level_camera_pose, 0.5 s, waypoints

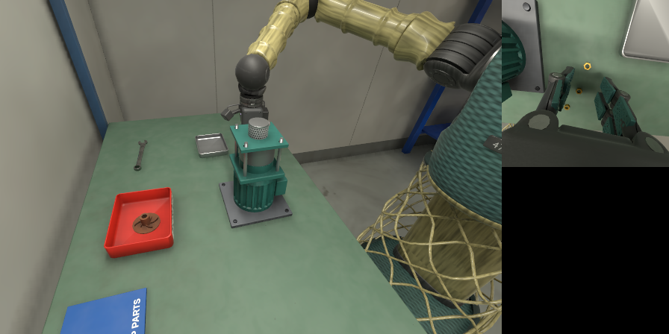R 14 418 636, 0 100 0, -12 0 99, 48. Camera 1234, 3 61 79, 100 -5 0
R503605409500600500488500599048

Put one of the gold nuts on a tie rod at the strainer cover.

R497611407500600500485500599025
